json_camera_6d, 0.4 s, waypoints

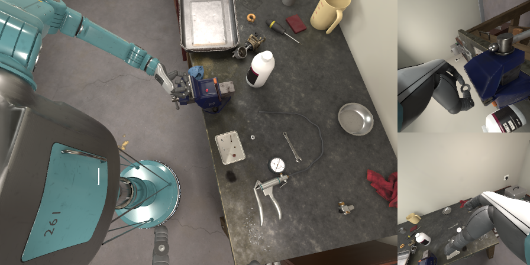R 10 143 262, 22 -58 78, 92 39 3, 96, tips 15 -12 123, 21 106 124, 4 106 125. L -32 -184 857, 92 -8 38, -19 -95 26, 10, tips 18 -29 107, 18 -63 109, 6 -45 63. Camera 939, 0 -26 -97
{"right": {"position": [0.010, 0.143, 0.262], "rotation": [0.325, -0.715, -0.619, 0.920, 0.392, 0.030], "gripper": 0.096, "thumb": [0.015, -0.012, 0.123], "index": [0.021, 0.106, 0.124], "middle": [0.004, 0.106, 0.125]}, "left": {"position": [-0.032, -0.184, 0.857], "rotation": [-0.339, 0.309, 0.888, -0.188, -0.948, 0.258], "gripper": 0.010, "thumb": [0.018, -0.029, 0.107], "index": [0.018, -0.063, 0.109], "middle": [0.006, -0.045, 0.063]}}

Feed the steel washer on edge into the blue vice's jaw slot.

{"right": {"position": [0.009, 0.143, 0.262], "rotation": [0.325, -0.715, -0.619, 0.919, 0.392, 0.030], "gripper": 0.096, "thumb": [0.015, -0.012, 0.123], "index": [0.021, 0.106, 0.124], "middle": [0.004, 0.106, 0.125]}, "left": {"position": [-0.032, -0.183, 0.863], "rotation": [-0.341, 0.309, 0.888, -0.188, -0.948, 0.258], "gripper": 0.000, "thumb": [0.018, -0.032, 0.105], "index": [0.019, -0.057, 0.105], "middle": [0.006, -0.045, 0.063]}}
